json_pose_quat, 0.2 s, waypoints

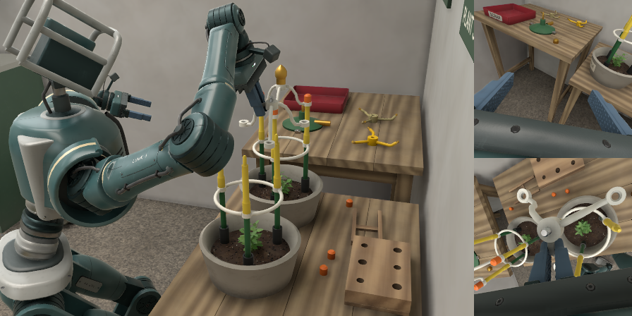R 424 -243 441, 36 0 -93, -72 -64 -27, 7. L 320 401 265, 91 -23 -35, -28 -96 -9, 110. Base. Camera -28 -1110 776, 37 83 -42, 90 -43 -4
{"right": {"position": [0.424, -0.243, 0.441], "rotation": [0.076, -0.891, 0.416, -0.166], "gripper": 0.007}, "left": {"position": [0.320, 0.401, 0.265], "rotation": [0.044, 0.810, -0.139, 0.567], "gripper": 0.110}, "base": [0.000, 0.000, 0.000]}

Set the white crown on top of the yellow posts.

{"right": {"position": [0.391, -0.208, 0.444], "rotation": [0.078, -0.894, 0.408, -0.165], "gripper": 0.000}}
